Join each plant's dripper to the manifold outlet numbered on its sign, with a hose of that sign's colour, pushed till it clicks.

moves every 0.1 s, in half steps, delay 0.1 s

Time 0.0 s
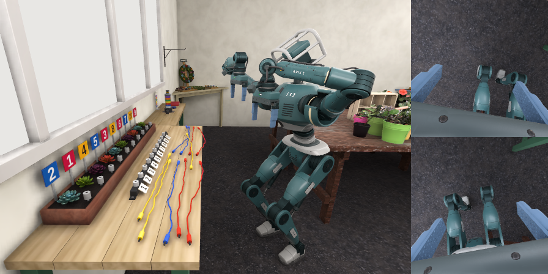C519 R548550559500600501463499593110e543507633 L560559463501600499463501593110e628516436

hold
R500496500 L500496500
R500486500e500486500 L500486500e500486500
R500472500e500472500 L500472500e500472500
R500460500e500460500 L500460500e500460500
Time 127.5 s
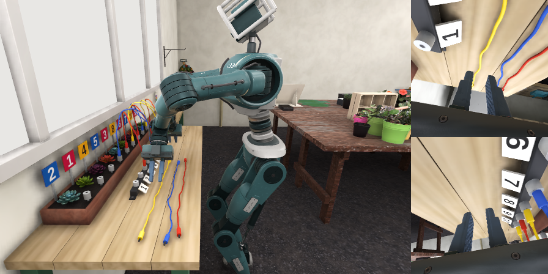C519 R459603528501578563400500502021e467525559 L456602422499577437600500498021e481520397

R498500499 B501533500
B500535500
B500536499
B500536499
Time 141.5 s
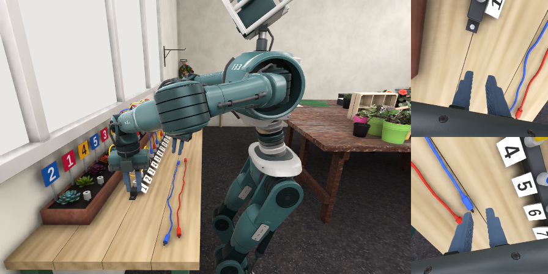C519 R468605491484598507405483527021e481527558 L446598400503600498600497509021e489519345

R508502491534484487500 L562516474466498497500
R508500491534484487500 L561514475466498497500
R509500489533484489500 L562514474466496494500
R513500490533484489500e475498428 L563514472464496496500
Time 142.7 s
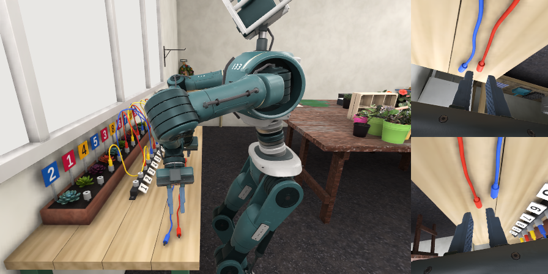C519 R478606488494578563400500491021e467527518 L480605382510578438599500515021e483524352

hold
R500500500
hold
hold
R500502500
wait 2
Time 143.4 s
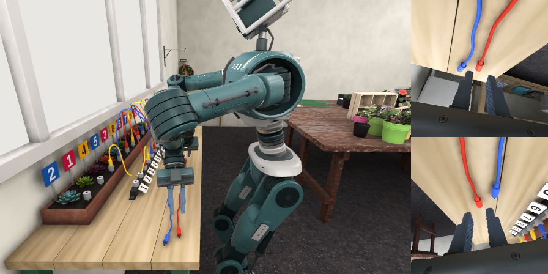C519 R478606488494578563400500491021e467527518 L480605382510577438599499515021e483524353

hold
R499508510506500500500 L502510489496500502497
R500520521510500501500 L503520479492500501500
R500530531513500500500 L505532470489502498500e496512507
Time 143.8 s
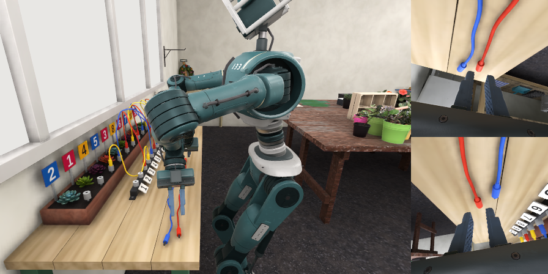C519 R478607489494576565400500491021e467527518 L481607381510576436599500515018e483525353

R498536533514500502500 L505536467487502497500
R498534524510500501500 L504534474490502499500
R500528513506500500500 L502528486
R500516506 L501516493
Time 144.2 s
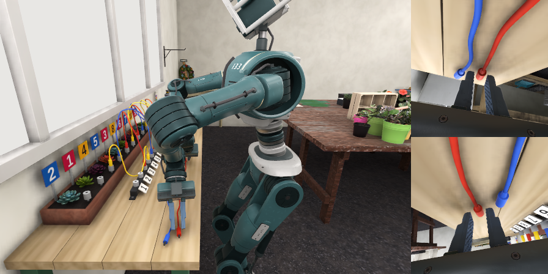C519 R478614495494570571400500491021e468532517 L481614375510571430599500514018e482528354

R500508503 L498508499
R499504502499500502479 L500504500500500500482
hold
hold
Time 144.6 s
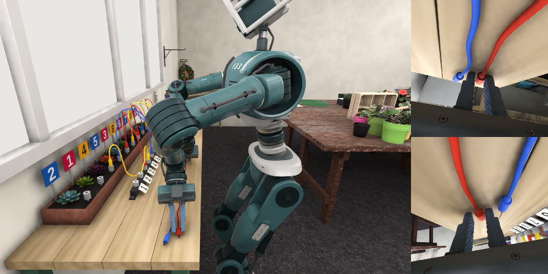C519 R478615495494570571400500491019e469533516 L482615375510571430599500514015e482529354

hold
hold
hold
R496494499496502502500 L499496502504500501500
R495484496492504503500 L497484503508500499500
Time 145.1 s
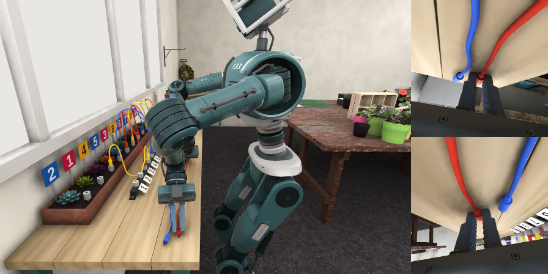C519 R478615495494570571400500491011e469533517 L482615375510571430599500514011e482529355

R497462492486508507500 L490464505516500500500
R493446489480512511500 L484446507523500501500
R485432484475516513500 L471432509527502502500
R479426482473518513500 L458426509530502502500
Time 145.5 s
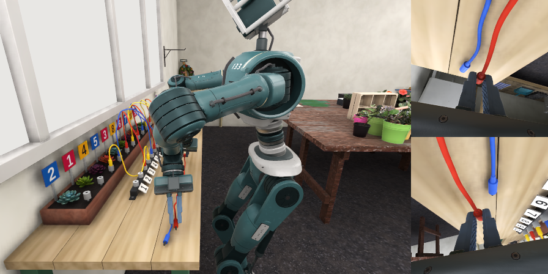C519 R477608494494576564400494497011e468528522 L480608376509578438599499514011e486523348

R476428479471518515500e504444548 L450426510530502502500
R473434477470518516500e506450545 L446432511533502502500e537456469
R471444472470518516500 L444438516531502503500
R471450470470518516500 L442444519531502503500
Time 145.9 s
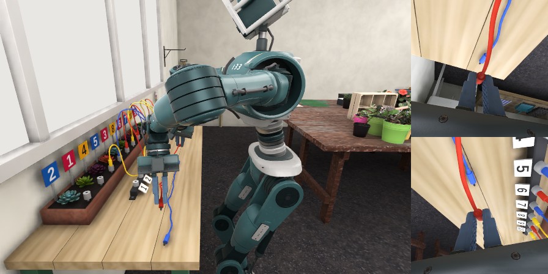C519 R471592488491589546402483514011e469517532 L468591378507591459599498512011e495513339

R469460466470518516500 L439452522531504503500
R467466461469518515500 L437460525534504503500
R467474459469518515500 L435468526534502503500
R467482456470520516500 L433472529531502503500
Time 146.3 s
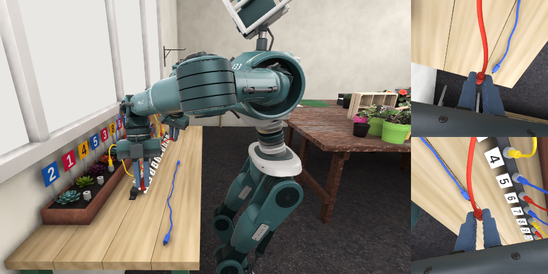C519 R465583481486595526408478532011e471512539 L455582382505598482600497509011e499509337

R466490450470520516500 L434478533531502503500
R463496447470518516500 L435486536531502503500e484498513
R464502443470516516500e497512495 L432492539533502505500
R466506442469518515500e495514490 L431496541533502505500
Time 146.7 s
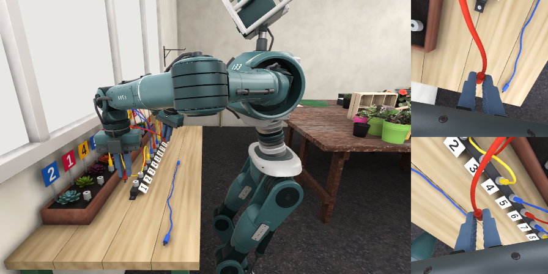C519 R458581472478597510415476547011e471514540 L443578388504600502600496507011e496509338

R466512439469518515500 L434502543533502505500
R464518438470518516500 L434508546531502503500
R465522433470518516500 L434508549531502503500
R466526432469518518500 L437514549531502503500
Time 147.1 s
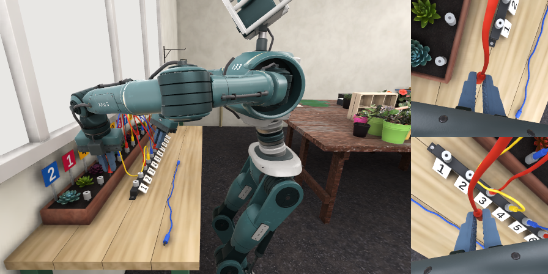C519 R451584459467594493425479563011e470518537 L429578398502597525600497505011e490513344

R466528429469518518500 L440518549533502505500
R467528427467518517500 L443520551533502505500
R470526427469516515500 L450520552534502503500
R473526430470516516500e504552461 L456520552531502503500
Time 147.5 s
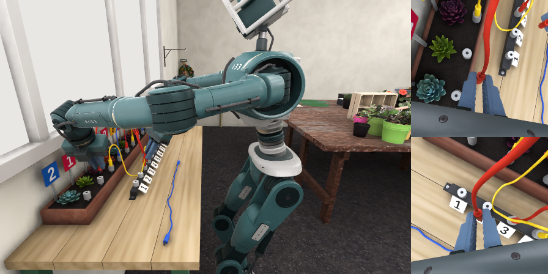C519 R443590442453585476438488578011e469528530 L415583409501587550600498502011e483521351

R475530439473516516500e507550464 L467524545530502505500
R478532452474516515500e511550472 L477528539529502503500
R482528472480512511500 L488528526520502501500
R489522488486506507500 L496520517513502500500
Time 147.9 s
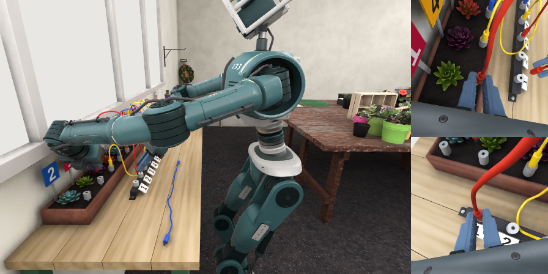C519 R438596430441574467448497586011e471539523 L409588418500574568600499500011e479530360

R495512496 L499510507
R497504500499502502500 L502504501502500501500
R500500500 L500500500
hold
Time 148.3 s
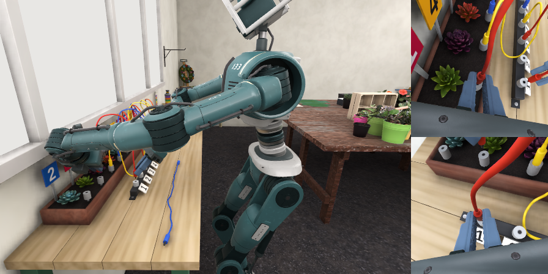C519 R437599429439571465450500587011e472543522 L409590420500571570600500500011e479534362

hold
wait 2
L500498503
hold
hold
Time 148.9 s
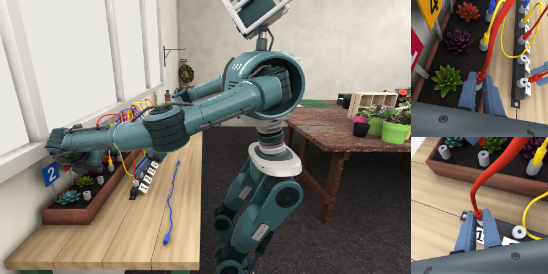C519 R437599429439571465450500587011e472543522 L409590420500571570600500500011e479534362

hold
R497506500 L501508498
R496510499 L503514497
R497516500 L501518498
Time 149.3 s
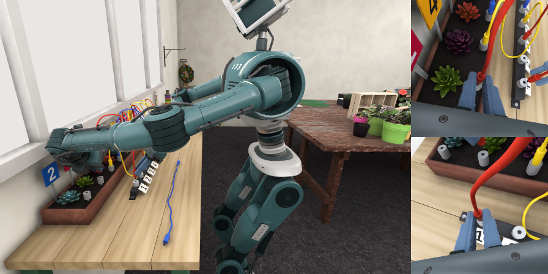C519 R437599429439571465450500587011e472543522 L409590420500571570600500500011e479534362

R499516502 L501518498
R499520502 L501520498e499504504
R499520502501500498500 L500522497498500499500e495500509
R500526503504500495500 L500526497495500496500
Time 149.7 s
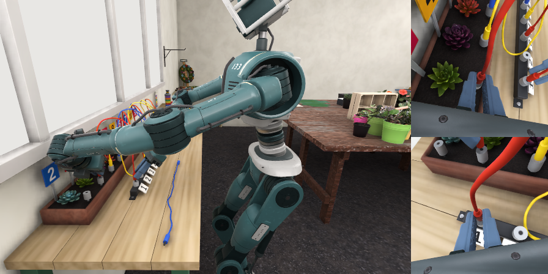C519 R436602429438570465450500587011e473545522 L409594420500571571600500500011e479535362

R498536506504500493500 L502536494493500496500
R496538507505502491500 L502542491493500496500
R495546509506502490500 L502550491491500495500
R495542509 L502544491
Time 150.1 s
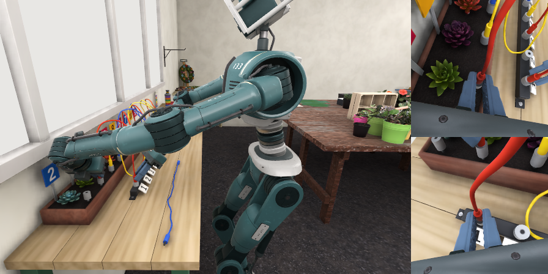C519 R436604429440572465450500586011e473546522 L409596420500571570600500500011e478536365

hold
R496534507505502494500e498500493 L501530493494502498500
R496522505504502495500 L501522496497500497500
R497512503501502498500 L501510498500500500500
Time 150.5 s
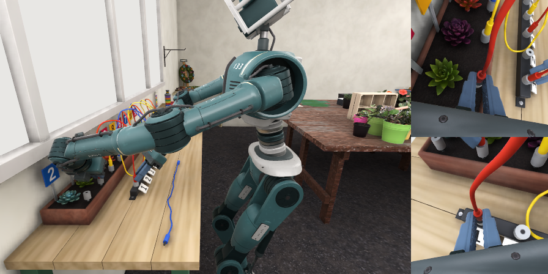C519 R436605429439571465450500586011e473546521 L409597420501572570600499499011e478537365

R499502502499502502500 L500498500502500501500
R497500500 L500496500502500501500
hold
L500496500503500500500
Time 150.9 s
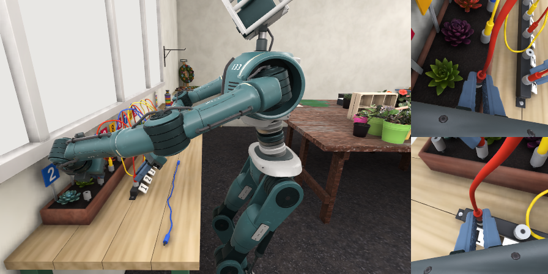C519 R436605429439571465450500587011e473546522 L409597420500571570600500500011e478537363

hold
hold
R497500500499500502510 L502496501500500500510
hold
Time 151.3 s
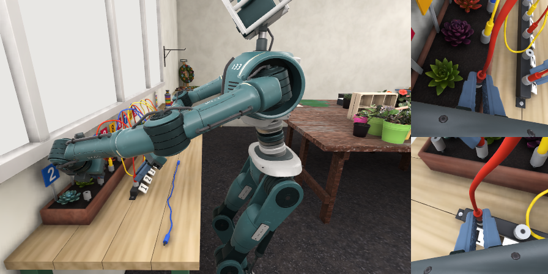C519 R436605429439571465450500587011e473546522 L409597420500571571600500500011e479537363

hold
R501500498 L500502497
R503500500 L500502497
R507494504501500498500 L501496493
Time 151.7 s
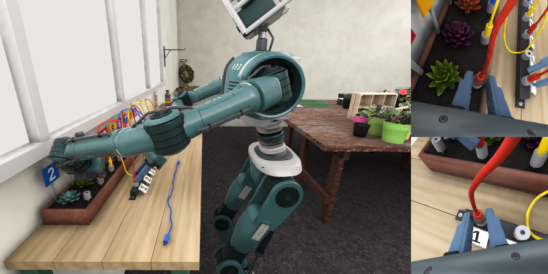C519 R436605429438570464450500587021e473546522 L409596420500571571600500500021e479536363

R515488510504498498500 L502490483497500500500
R527482521508496497500 L505484467492500501500
R541480532511492493500 L511482457486502501500
R553486548516488490500 L521488447483502501500
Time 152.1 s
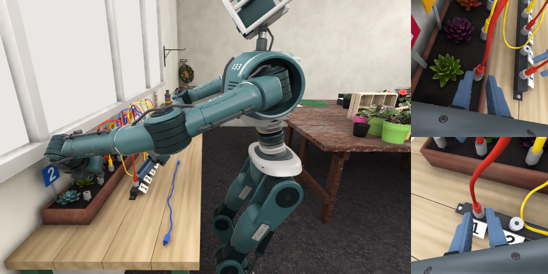C519 R440602432441573466448498586021e473545524 L410594415500574568600500500021e479535361

R560494562522486487500e496464541 L532496441477502502500e525468453
R562502569526486485500e496460541 L541506437473502501500e530464449
R561506571527484484500 L545508438472502502500
R556510569528482482500 L548512444470502501500
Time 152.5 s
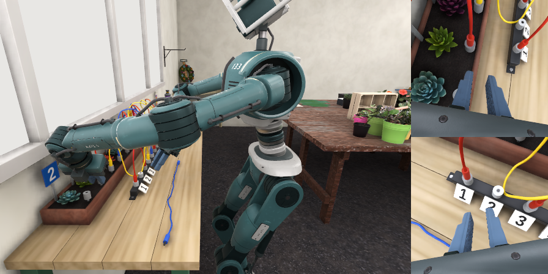C519 R453601445451583472439490579021e472538532 L417593403500584554600501498021e484528351

R550508564528482482500 L549512449469504502500
R544506556528482482500 L548512454469504502500
R538506551528482482500 L548512457469502502500
R532506546530482481500e493468499 L550512464467502501500
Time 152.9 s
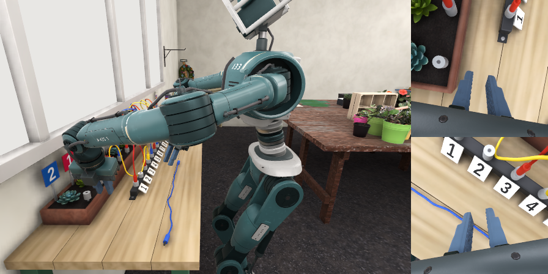C519 R463602458465592484428484567021e472532539 L427595392499594534600503495021e491523343

R525506542530482484500 L550512469467502501500
R520504535530482484500 L549512474469504500500
R515504531528482482500 L551512475469504500500
R509504526528482482500 L549512479467502501500e504484495
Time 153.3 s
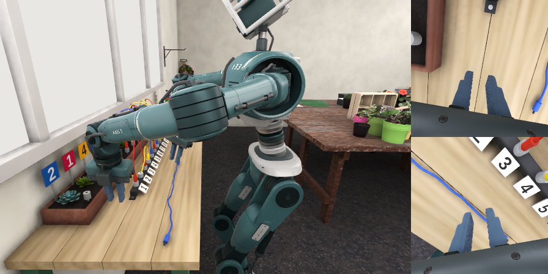C519 R468603467477597501418480553021e471526538 L437597386498599511600503492021e496519339

R505506522530482484500 L550512485469502502500
R501504517530484484500 L550512488469504502500
R498502514528484482500 L552512489467502501500
R497504513528484482500 L552512492467502501500
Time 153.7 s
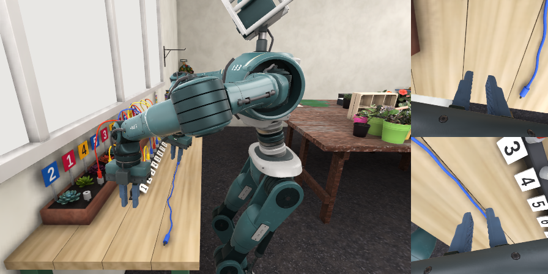C519 R469604471489597520409482538021e469524532 L448600383496599488599503490021e497517338

R494504513530482484500 L553512493467502501500
R492504512529482485500e493496452 L553514493467502501500
R494502510527484484500e495496454 L553514490467502501500
R497504513528484482500 L554512489467504501500
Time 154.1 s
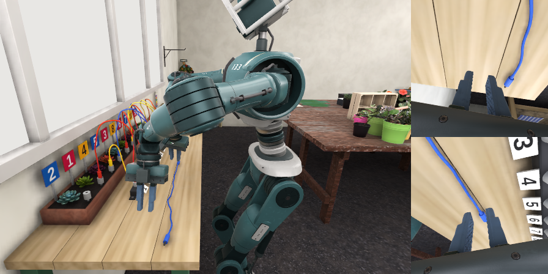C519 R468604474496592539403487523021e467524523 L459602381494594466599502488021e494517340

R498506517530484484500 L556512487467504501500
R503504521529484485500 L555512482467502501500
R509504526526486485500 L552512479470500501500
R512504523519490487500 L540508481477500502500
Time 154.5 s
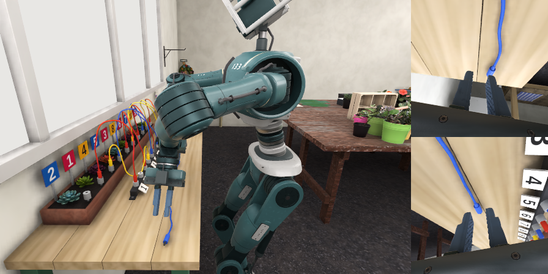C519 R468605478502582557401495509021e467525514 L470605378491583445599501486021e489520344

R507502516512494492500 L526506485483502501500
R503500508505496497500 L514502493
hold
L500500500
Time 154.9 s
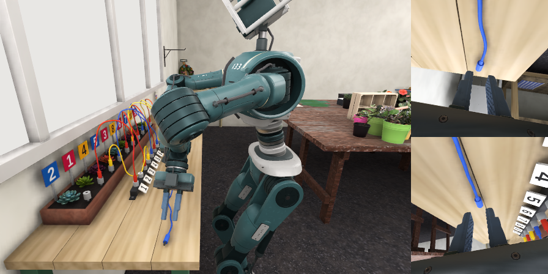C519 R469606481503578563400500505021e467526512 L475605376490577437599500485021e487523347

hold
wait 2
L500502500
hold
L501502498
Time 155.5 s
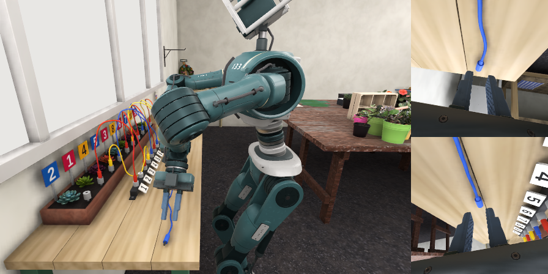C519 R469606481503578563400500505021e467526512 L475605376490577437599500485021e487523347

hold
hold
hold
R501510511506500500500 L498510490496500502500
R500522521511500499500 L495520478492500501500
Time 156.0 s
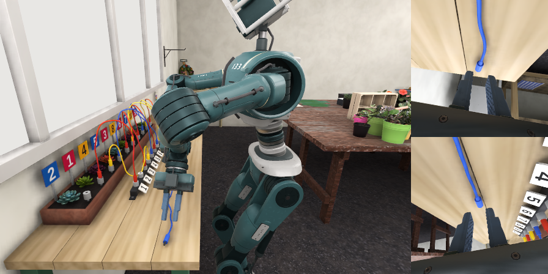C519 R469606481503578563400500505021e467526512 L475606376490577437599500485021e488523347

R501532530514500499500 L495530469489500501500
R502536531516502500500 L493534468487500502500
R502534525511502499500 L495534475490500502500
R501528514506500500500 L496528486494500500500
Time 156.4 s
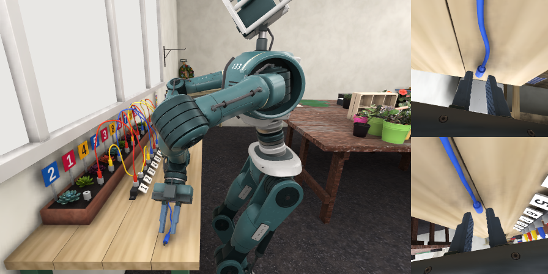C519 R470612487504570571400500506021e468530511 L474612369490572431599500485021e487527348

R500518506 L500516494e495504506
R500510503 L498508499e495500506
hold
hold
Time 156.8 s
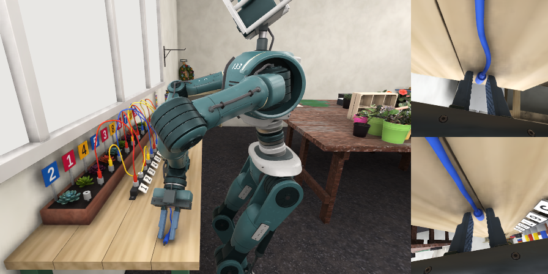C519 R470615488504569572400500505021e469533510 L474615368489570430599500485021e486528349

R500504500500500500479 L501506498501500498479
hold
hold
L504506498501500498500
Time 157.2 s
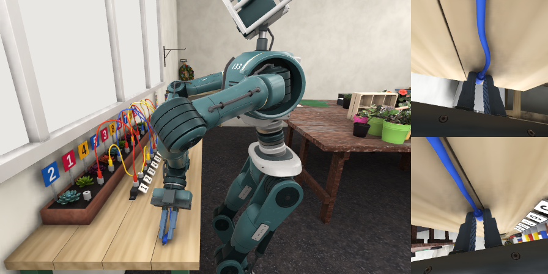C519 R470615488504569572400500505012e469533510 L473615368489570430599500485012e486528349

hold
hold
R498496499496502505500 L503498500504498498500
R497484497493506508500 L503486503510498498500
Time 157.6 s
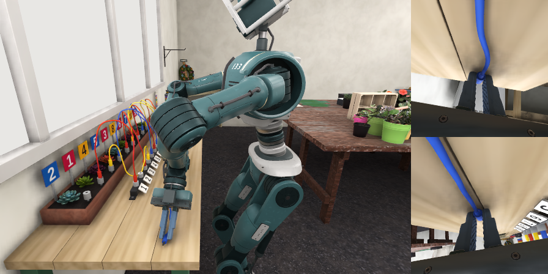C519 R470615488504569572400500506011e469533510 L473615368489570430599500485011e486528349

R495464493490512512500e492462522 L496466505516496500500
R495448490486518517500 L489448507520496501500
R491436489483522523500 L478436505524496502500
R487432491483524523500 L469432502527494502500
